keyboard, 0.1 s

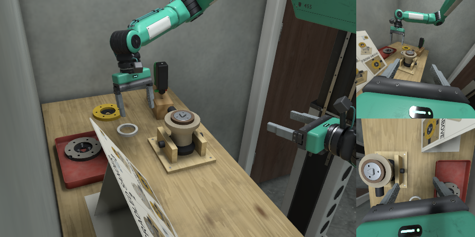R -107 520 901, 17 96 -21, -82 2 -57, 92. L 282 417 687, -62 17 77, 78 0 63, 85. Base. Camera 710, 2 52 85, 100 -4 0

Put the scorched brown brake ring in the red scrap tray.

R> d13 r6 w2 k1 e6 l1
